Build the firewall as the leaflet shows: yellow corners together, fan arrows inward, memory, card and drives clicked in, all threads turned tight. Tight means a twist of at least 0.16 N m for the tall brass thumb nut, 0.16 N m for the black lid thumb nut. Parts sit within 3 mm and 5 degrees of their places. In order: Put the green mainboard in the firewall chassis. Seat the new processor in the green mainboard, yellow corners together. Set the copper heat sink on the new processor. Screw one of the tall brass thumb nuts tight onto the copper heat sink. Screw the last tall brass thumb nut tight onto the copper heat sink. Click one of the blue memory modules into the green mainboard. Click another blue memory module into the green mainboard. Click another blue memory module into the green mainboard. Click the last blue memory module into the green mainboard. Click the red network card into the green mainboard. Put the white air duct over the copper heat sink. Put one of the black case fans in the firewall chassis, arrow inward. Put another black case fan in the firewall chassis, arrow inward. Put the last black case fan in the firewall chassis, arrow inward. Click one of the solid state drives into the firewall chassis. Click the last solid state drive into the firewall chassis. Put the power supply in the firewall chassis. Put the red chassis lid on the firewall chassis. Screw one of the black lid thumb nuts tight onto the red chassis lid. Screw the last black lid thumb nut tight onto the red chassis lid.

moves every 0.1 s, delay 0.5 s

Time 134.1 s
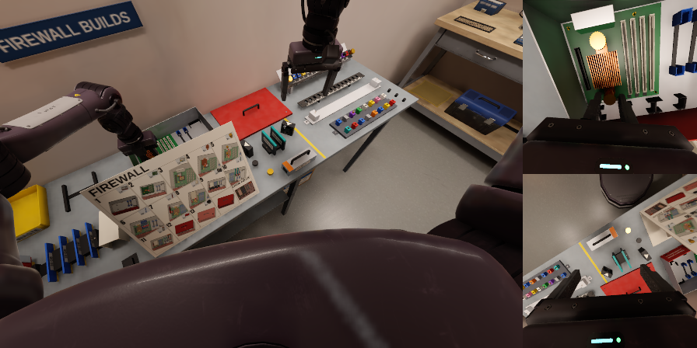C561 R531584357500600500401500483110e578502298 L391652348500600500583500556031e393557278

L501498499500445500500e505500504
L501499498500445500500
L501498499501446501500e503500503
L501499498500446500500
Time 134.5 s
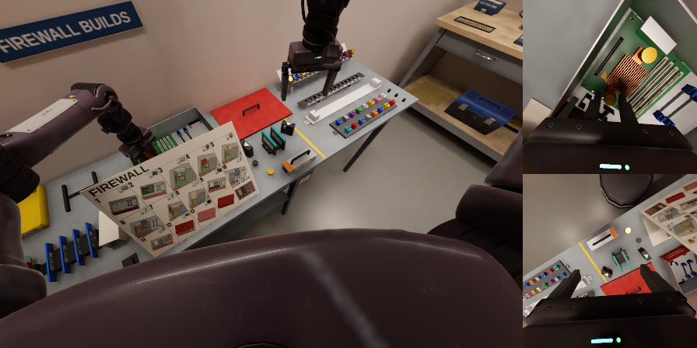C561 R531584357500600500401500483110e578502298 L392653348500600500515500599031e393560278

L501498499500446500500
L501500498500446500500
L501500498500445500500
L501499498500445500500
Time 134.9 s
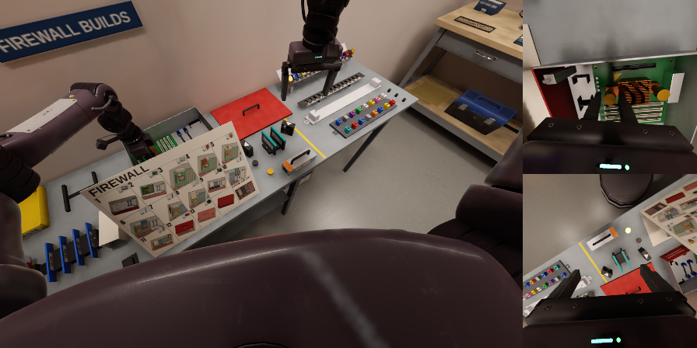C561 R531584357500600500401500483110e578502298 L392653348500600500437500578031e393560277

L502499498500446500500
L501499498501446500500e504505504
L501499498500458500500
L501498498500480500500
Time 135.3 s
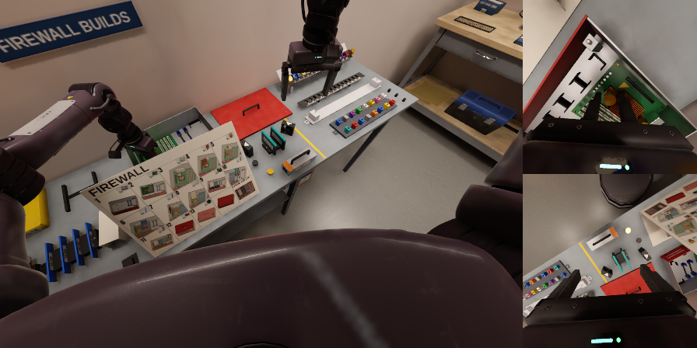C561 R531584357500600500401500483110e578502298 L391652348500600500400500506031e394564277

L501499498500495500500
hold
L501499499501500500479
hold
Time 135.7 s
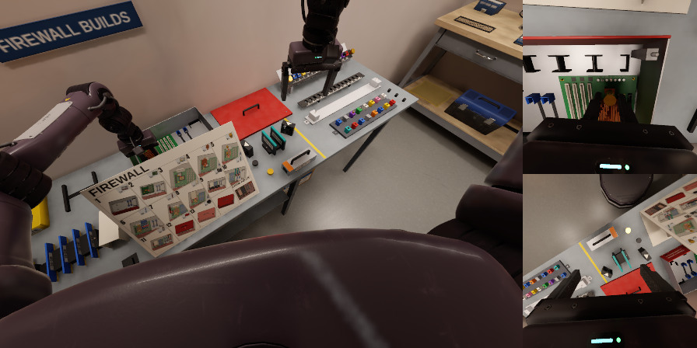C561 R531584357500600500401500483110e578502298 L391652348500600500423500436031e394566277

hold
hold
hold
hold
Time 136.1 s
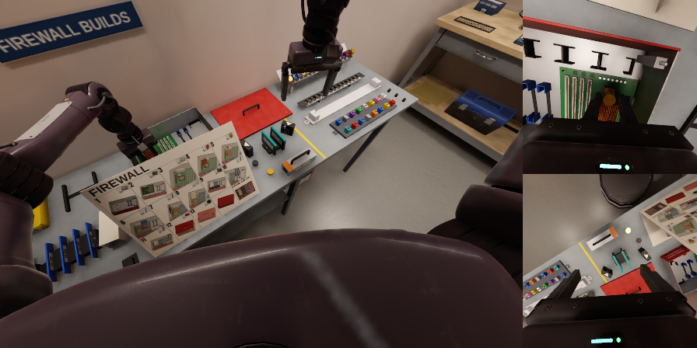C561 R531584357500600500401500483110e578502298 L391653348500600500426500433031e394566276

hold
hold
hold
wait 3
L501499498500513500500
